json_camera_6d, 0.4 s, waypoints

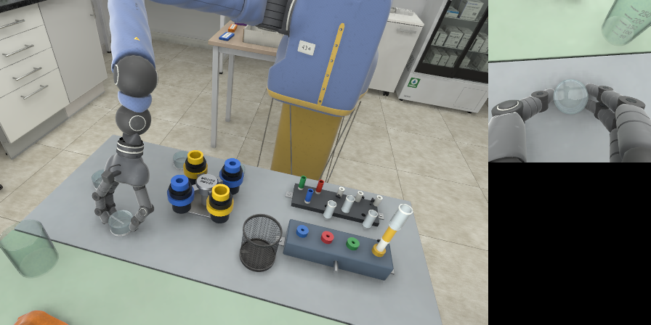R -312 144 766, -22 92 31, -93 -30 22, 50, tips 0 -36 176, 15 36 178, -15 37 178. Base. Camera 1549, 9 -76 -64
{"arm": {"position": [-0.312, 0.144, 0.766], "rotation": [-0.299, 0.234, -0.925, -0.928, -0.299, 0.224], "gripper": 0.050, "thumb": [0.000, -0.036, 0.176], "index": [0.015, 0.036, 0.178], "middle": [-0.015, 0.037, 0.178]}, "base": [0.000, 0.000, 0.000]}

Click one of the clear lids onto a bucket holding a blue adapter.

{"arm": {"position": [-0.271, 0.065, 0.717], "rotation": [-0.285, 0.244, -0.927, -0.934, -0.287, 0.212], "gripper": 0.036, "thumb": [0.000, -0.011, 0.168], "index": [0.015, 0.016, 0.173], "middle": [-0.015, 0.017, 0.173]}, "base": [0.000, 0.000, 0.000]}
